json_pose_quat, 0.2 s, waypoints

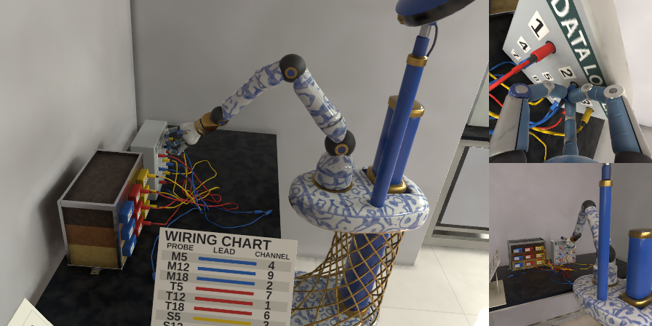R 692 -175 175, 79 -16 -59, 13 -90 42, 8, tips 0 -15 132, 5 3 127, -13 8 132. Base. Camera 677 1334 990, -17 -85 -50, -99 15 7
{"arm": {"position": [0.692, -0.175, 0.175], "rotation": [0.164, 0.879, 0.151, 0.421], "gripper": 0.008, "thumb": [0.000, -0.015, 0.132], "index": [0.005, 0.003, 0.127], "middle": [-0.013, 0.008, 0.132]}, "base": [0.000, 0.000, 0.000]}

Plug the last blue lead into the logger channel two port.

{"arm": {"position": [0.691, -0.175, 0.172], "rotation": [0.172, 0.864, 0.150, 0.448], "gripper": 0.012, "thumb": [0.000, -0.017, 0.132], "index": [0.008, 0.004, 0.127], "middle": [-0.015, 0.009, 0.132]}}
